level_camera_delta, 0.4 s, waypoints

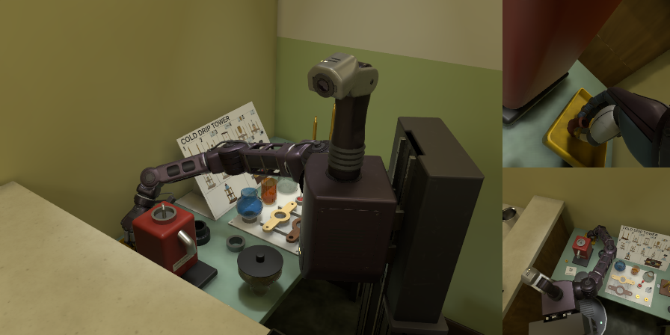R -342 827 978, 0 100 0, -58 0 -81, 13, tips 13 24 104, 21 49 105, 5 51 105, -8 36 47, -18 35 43. Base. Camera 860, 0 50 87, 100 0 0

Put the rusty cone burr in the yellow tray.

R500500500500499500505t500497500i500504500m500504500r500499501l500500500 B500500500
